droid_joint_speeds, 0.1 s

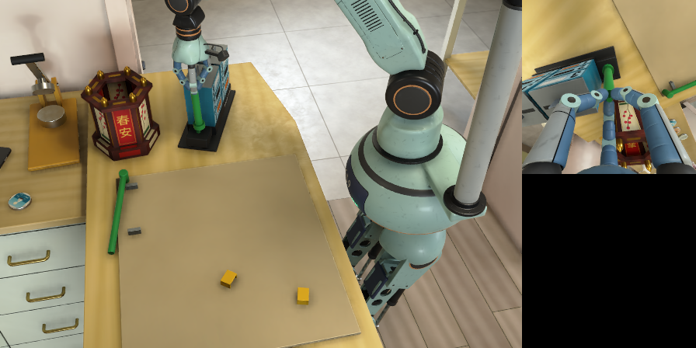R joints 28 28 93 3 55 -55, 464 -247 194, 0 0 -100, 91 42 0, 7, tips 0 -10 146, 10 6 146, -11 6 146. Torso joints 316. Base. Camera 524 940 1046, -14 -70 -70, -98 19 1

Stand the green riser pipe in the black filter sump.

[0.02, -0.05, 0.11, 0.04, -0.14, -0.05, 1.00, 0.000, 0.000, 0.000, 0.000, 0.000, 0.000, 0.000, 0.000, 0.000, 0.000, 0.000, 0.000, 0.00]
